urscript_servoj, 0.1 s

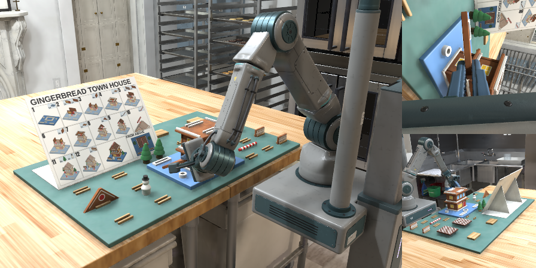R joints -72 32 14 117 -69 83 52, 300 368 1039, 85 -33 -41, 43 1 90, 8. Torso joints 555. Base. Camera -483 1089 1547, 66 -66 -37, -71 -71 0
servoj([-1.2611, 0.5590, 0.2394, 2.0484, -1.2037, 1.4425, 0.9104])
rq_move(237)
set_torso([0.555])
set_base([0.000, 0.000, 0.0000])

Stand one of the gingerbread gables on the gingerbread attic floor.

servoj([-1.0954, 0.3863, 0.2982, 1.9670, -1.0185, 1.3313, 0.4977])
set_base([0.000, 0.000, -0.0002])
